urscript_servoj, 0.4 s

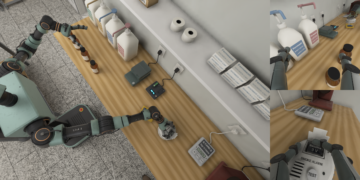R joints 68 24 23 -40 -64 144, 687 -679 60, 17 -80 -57, -93 -33 19, 49, tips 0 -47 148, 12 1 142, -12 36 149. L joints 28 54 115 84 -68 63, 579 271 235, 67 -60 -44, -73 -65 -22, 126, tips 0 75 145, 12 -74 147, -12 -74 147. Torso joints 645. Camera 418 -502 1054, 25 23 -94, 79 -61 6
servoj([1.1837, 0.4192, 0.4006, -0.7008, -1.1203, 2.5090]) # right
rq_move(156) # right
set_thumb([0.000, -0.047, 0.148]) # right
set_index([0.012, 0.001, 0.142]) # right
set_middle([-0.012, 0.036, 0.149]) # right
servoj([0.4966, 0.9404, 2.0048, 1.4679, -1.1864, 1.1006]) # left
rq_move(0) # left
set_thumb([0.000, 0.075, 0.145]) # left
set_index([0.012, -0.074, 0.147]) # left
set_middle([-0.012, -0.074, 0.147]) # left
set_torso([0.645])

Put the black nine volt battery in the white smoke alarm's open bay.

servoj([1.1556, 0.4209, 0.4671, -0.6785, -1.1558, 2.4801]) # right
rq_move(155) # right
set_thumb([0.000, -0.042, 0.145]) # right
set_index([0.012, 0.029, 0.146]) # right
set_middle([-0.012, 0.042, 0.147]) # right
servoj([0.4968, 0.9420, 2.0066, 1.4685, -1.1858, 1.1024]) # left
